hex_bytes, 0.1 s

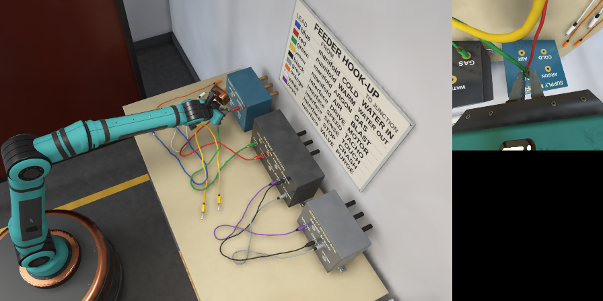R 18 1199 937, 52 66 54, -72 0 70, 12. Camera 1352, 2 85 53, 100 -3 0

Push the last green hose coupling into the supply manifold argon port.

7F38AB814893801872FFF
